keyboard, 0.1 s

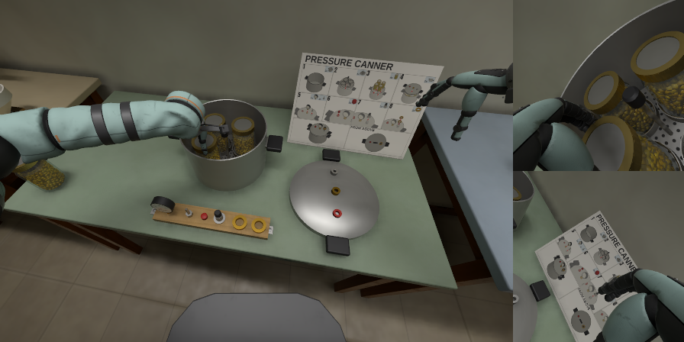R 360 266 316, 0 100 0, -17 0 99, 81, tips 13 -10 103, 18 89 104, 3 90 105. L -155 438 413, 0 100 0, 23 0 -97, 66, tips 13 -1 105, 18 -79 105, 4 -79 105. Base. Head 0 45. Camera 578, 0 82 58, 100 0 0

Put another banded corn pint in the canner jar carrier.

L> x15
